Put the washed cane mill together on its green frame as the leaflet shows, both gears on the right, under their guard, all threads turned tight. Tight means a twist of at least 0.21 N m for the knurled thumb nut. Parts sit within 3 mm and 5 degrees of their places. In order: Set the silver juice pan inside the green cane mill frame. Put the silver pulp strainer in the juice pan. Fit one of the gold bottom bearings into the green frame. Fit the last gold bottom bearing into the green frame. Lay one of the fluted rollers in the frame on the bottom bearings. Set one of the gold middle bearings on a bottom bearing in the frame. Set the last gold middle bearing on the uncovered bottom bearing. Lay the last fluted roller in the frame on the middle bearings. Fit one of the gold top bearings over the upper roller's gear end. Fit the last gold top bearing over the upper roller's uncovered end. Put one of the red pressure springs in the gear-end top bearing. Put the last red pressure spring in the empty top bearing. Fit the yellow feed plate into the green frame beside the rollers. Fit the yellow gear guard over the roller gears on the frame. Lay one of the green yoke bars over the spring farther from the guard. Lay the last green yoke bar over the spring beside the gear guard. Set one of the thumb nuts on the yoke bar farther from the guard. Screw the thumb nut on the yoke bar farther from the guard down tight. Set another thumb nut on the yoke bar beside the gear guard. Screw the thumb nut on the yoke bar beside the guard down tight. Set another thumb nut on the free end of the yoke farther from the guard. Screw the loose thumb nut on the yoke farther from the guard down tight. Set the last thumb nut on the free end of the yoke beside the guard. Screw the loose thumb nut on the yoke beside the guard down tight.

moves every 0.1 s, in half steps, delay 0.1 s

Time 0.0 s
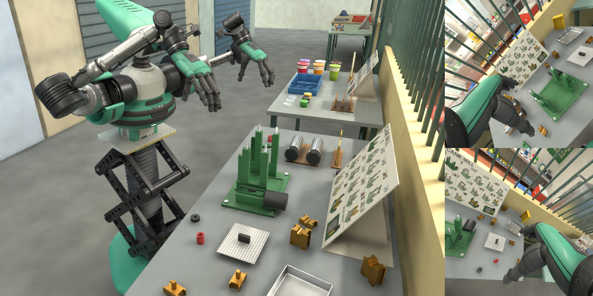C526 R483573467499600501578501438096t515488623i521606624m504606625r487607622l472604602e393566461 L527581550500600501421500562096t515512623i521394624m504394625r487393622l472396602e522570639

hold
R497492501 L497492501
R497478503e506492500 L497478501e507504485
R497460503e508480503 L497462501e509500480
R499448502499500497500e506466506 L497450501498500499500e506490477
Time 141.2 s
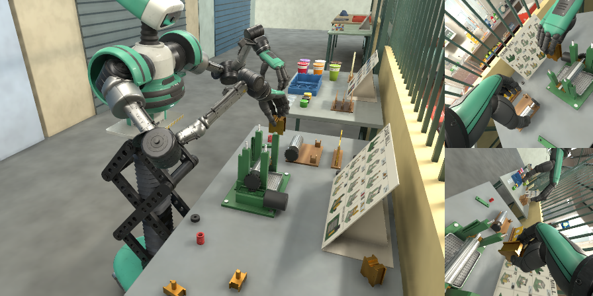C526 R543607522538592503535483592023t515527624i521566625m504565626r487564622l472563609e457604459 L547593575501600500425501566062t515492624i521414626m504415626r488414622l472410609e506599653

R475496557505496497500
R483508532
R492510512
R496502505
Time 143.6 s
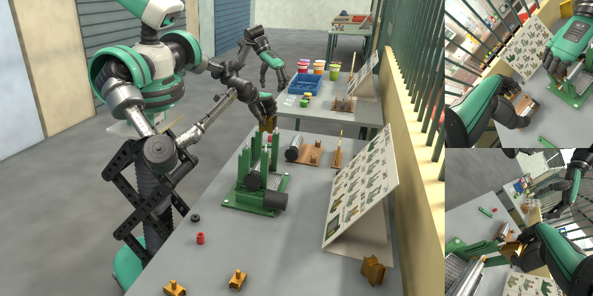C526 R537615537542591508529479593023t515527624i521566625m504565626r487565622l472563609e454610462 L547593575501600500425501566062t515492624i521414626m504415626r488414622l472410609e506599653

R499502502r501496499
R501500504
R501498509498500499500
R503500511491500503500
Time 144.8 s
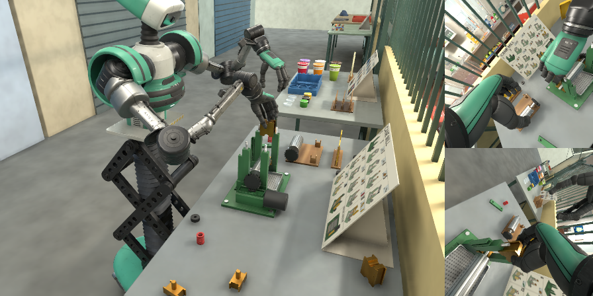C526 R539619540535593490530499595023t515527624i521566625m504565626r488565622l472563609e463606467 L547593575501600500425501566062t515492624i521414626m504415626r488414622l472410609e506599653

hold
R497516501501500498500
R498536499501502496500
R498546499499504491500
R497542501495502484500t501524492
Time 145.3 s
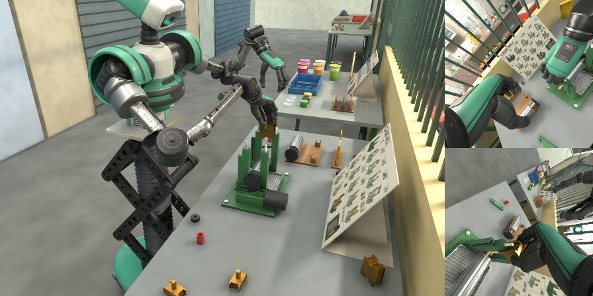C526 R539624540536593490531498595023t514527624i521566625m504565626r488565622l472563609e460609466 L547593575501600500425501566062t515492624i521414626m504415626r488414622l472410609e506599653

R496534501492500478500
R496528501492500478500
R495524503492500478500
R495524503492500478500
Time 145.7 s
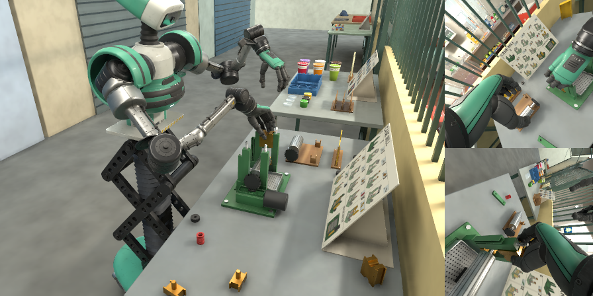C526 R539631540548587485531499595023t515527624i521566625m504565626r488565622l472563609e456612465 L547593575501600500425501566062t515492624i521414626m504415626r488414622l472410609e506599653

R495522503492500478500
R496522501491500478500
R496520501491500478500
R495518503491500478500
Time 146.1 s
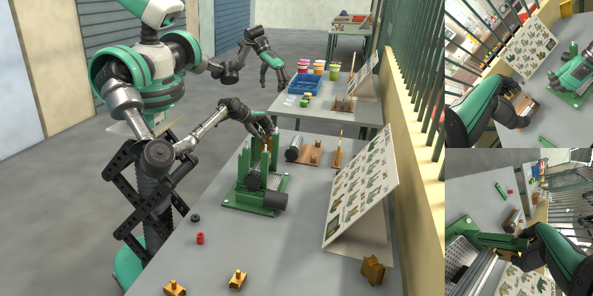C526 R538637540562576480531500595023t515527624i521566625m504566626r488563622l472563609e449617464 L547593575501600500425501566062t515492624i521414626m504415626r488414622l472410609e506599653

R497514503492500478500
R497514501492500478500t501525491r500498499
R497512501492502478500
R497512501492502480500
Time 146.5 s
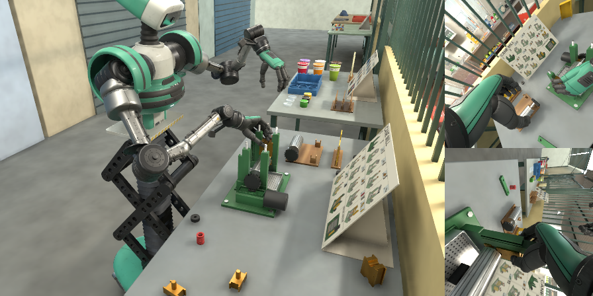C526 R538640540573564476531500595023t515528624i521566625m504566626r488561621l472563609e444621465 L547593575501600500425501566062t515492624i521414626m504415626r488414622l472410609e506599653

R497518501491500482500
R497522501494500485500
R499516502496500492500t500525491i499486495m500494498
hold
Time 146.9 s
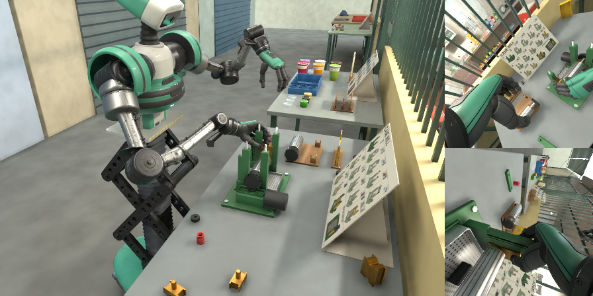C526 R538643540580553473532500595022t515528624i521566625m504564625r488560620l472563609e439624466 L547593575501600500425501566062t515492624i521414626m504415626r488414622l472410609e506599653

hold
R500498500500500500500
hold
hold
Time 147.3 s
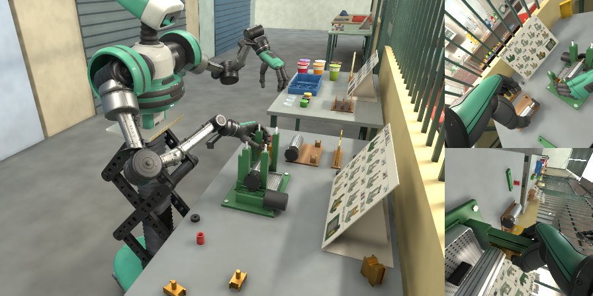C526 R538643540581553473532501595022t515528624i521566625m504564625r488560620l472563609e439624466 L547593575501600500425501566062t515492624i521414626m504415626r488414622l472410609e506599653

hold
R499498502500500500500
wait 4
R499502502499500502500t500512497i500493498m500497499
R499506502t500499500i500501500m500501500
Rr500501500l500501500
Rt500499500i500502500m500502500r500502500l500502500
R500502500499502502500t500499500i500502500m500503500r500503500l500503500
Rt500498500i500504500m500504500r500504500l500504500
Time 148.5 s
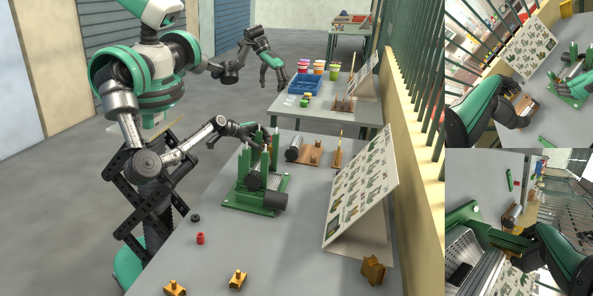C526 R538644540580553473531501595027t515525624i521568625m503565625r488561620l472564609e439624466 L547593575501600500425501566062t515492624i521414626m504415626r488414622l472410609e506599653

Rt501492499i500509500m500510500r500510501l500512500
Ri500507500r500511501l500512500
Rt500496500i500503500m501505500r499510501
hold
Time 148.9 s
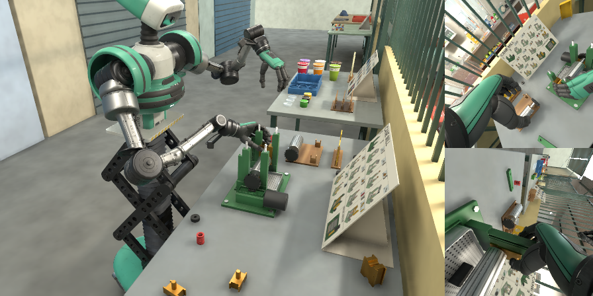C526 R538644540580554472532501595041t515519624i521576625m503574625r488570621l472574609e439624466 L547593575501600500425501566062t515492624i521414626m504415626r488414622l472410609e506599653

R497498501
R485492508r500501500
R468484513
R452476518
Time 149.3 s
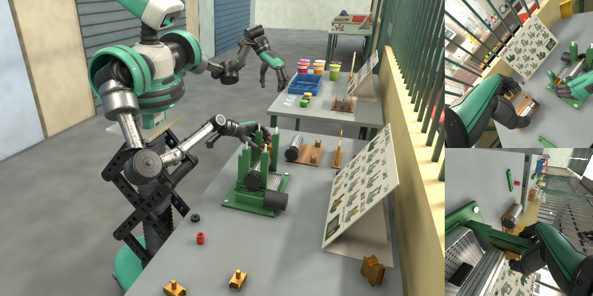C526 R536643541580554472532501595042t515518624i521575625m504575625r487576622l472578609e438624466 L547593575501600500425501566062t515492624i521414626m504415626r488414622l472410609e506599653

R444472521
R440470522
R442462515499504502500
R449446489502516507500
